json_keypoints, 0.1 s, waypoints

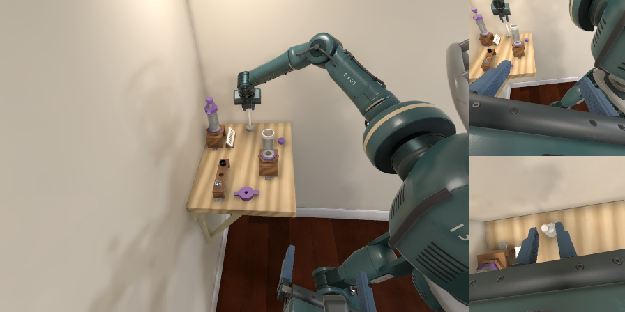R 386 -741 133, -5 -51 -86, -99 11 -1, 28. L 321 56 307, -31 -90 -30, -90 38 -20, 110. Base. Camera 440 232 751, 3 -73 -68, -99 5 -10
{"right": {"points": [391.3, -679.4, 235.6, 409.3, -743.3, 132.9, 361.9, -738.1, 132.4]}, "left": {"points": [358.4, 164.2, 343.4, 262.2, 80.7, 294.4, 379.8, 31.5, 319.8]}, "base": [0.0, 0.0, 0.000]}

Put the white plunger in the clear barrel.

{"right": {"points": [391.0, -684.4, 227.2, 409.2, -748.5, 124.5, 361.8, -743.3, 123.9]}, "left": {"points": [358.4, 164.1, 343.7, 262.2, 80.7, 294.6, 379.8, 31.4, 320.0]}, "base": [-0.1, -0.2, 0.000]}
